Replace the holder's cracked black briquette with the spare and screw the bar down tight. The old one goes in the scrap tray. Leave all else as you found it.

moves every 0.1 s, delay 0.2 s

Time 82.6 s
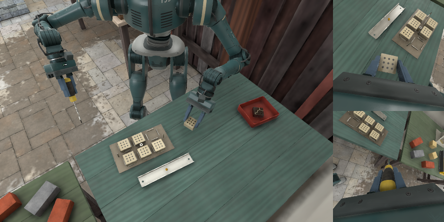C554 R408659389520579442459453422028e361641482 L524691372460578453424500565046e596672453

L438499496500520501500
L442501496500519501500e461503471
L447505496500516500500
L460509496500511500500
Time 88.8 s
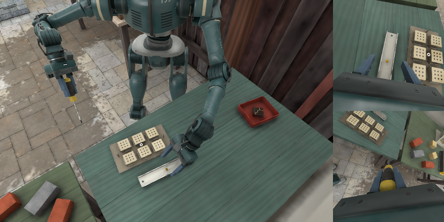C554 R408659389520579442459453422028e361641482 L501698329443578474458500591074e561658413

L498505499
L495510498
L493514497499500500500
L495515496
L498514498
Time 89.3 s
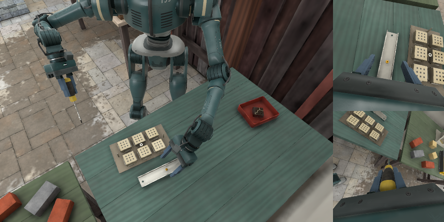C554 R408659389520579442459453422028e361641482 L500700328443578474458500591074e559658413

L499511499
L500507500
L500503500
L500501500
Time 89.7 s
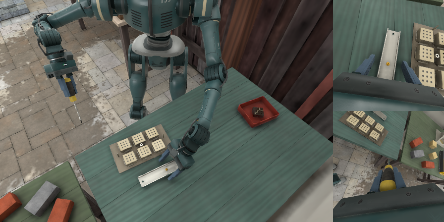C554 R408659389520579442459453422028e361641481 L498705327443578473458501591074e557659413

hold
hold
hold
L500500500500500500460
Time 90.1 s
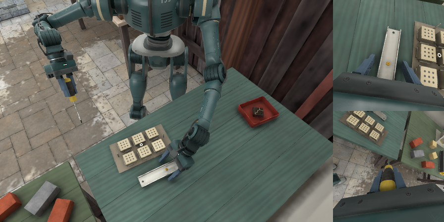C554 R408659389520579442459453422028e361641482 L498706327443578473458501591074e556659413

L500500500500500500460
L500500500500500500460
L500500500500500500460
L500500500500500500460
L500499500500500500460
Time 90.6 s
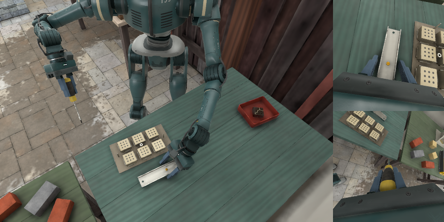C554 R408659389520579442459453422028e361641482 L498706327443578473458501591053e556659413

L500499500500500500490
L500500500500500500490
L499499500500500500490
L498499501e497503501
L496498501
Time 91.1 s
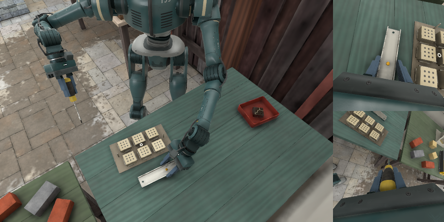C554 R408659389520579442459453422028e361641482 L498706327443578473458500591045e556659413

L495498502
L496495502
L496491502
L497482501
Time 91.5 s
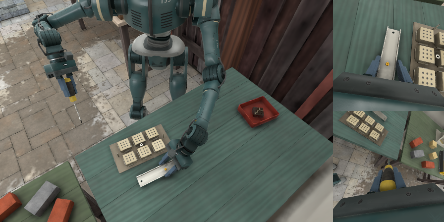C554 R408659388520579442459453422028e361641481 L497706328443578473458500591045e555660413

L496473501
L492471505
L486475513
L480483521
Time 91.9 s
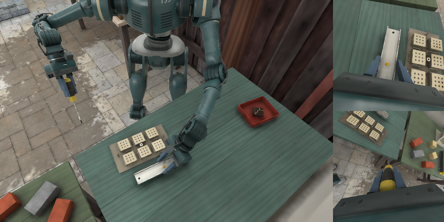C554 R408659388520579442459453422028e361641481 L495697329443578473457501590045e557659413

L475492527
L471499531
L470500533e494516512
L471500532
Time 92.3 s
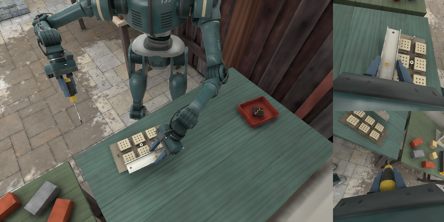C554 R408659388520579442459453422028e361641481 L486692338444578473457501590045e559661415

L471501532501500500500
L477504526
L487508514
L495509506
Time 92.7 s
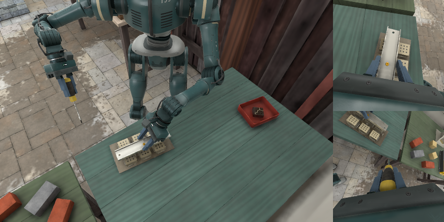C554 R408659388520579442459453422028e361641482 L474692352444578473457500590045e556667420

L499505501
hold
L501500500
hold
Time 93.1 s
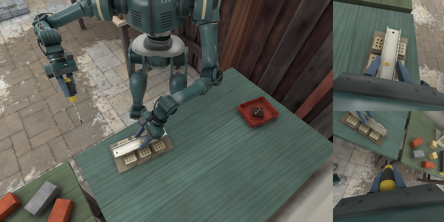C554 R408659388520579442459453422028e361641482 L472695354443578473457500590045e555669422

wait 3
L500500500
L500502500500501500500
L501503500
L501503500
L501503500
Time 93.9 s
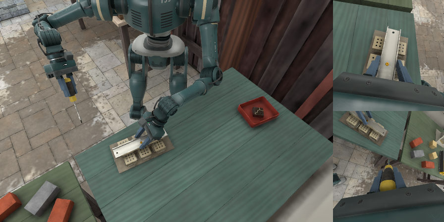C554 R408659388520579442459453422028e361641482 L472696354443578474458500591045e555669422

L500502501
L500501501
L501501500
hold
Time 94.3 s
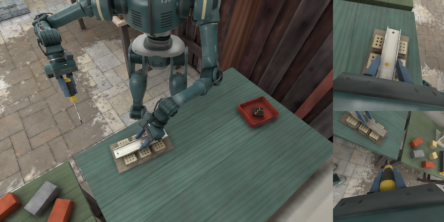C554 R408659388520579442459453422028e361641482 L472697354443578474458500591045e555670422

L503500499
hold
hold
hold
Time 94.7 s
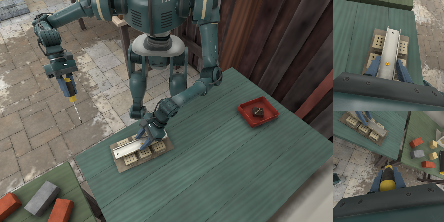C554 R408659388520579442459453422028e361641482 L472698354443578474458500591045e555670422

L502501500
L502502500
L502503500
L501503500
L499502501
L496500501
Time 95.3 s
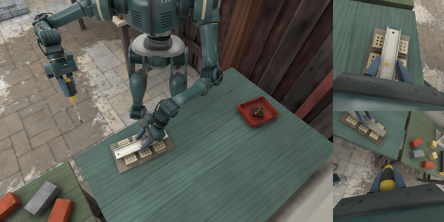C554 R408659388520579442459453422028e361641482 L473699354443578474458500591045e556670422

L496500501
L498501500
L499502501
hold
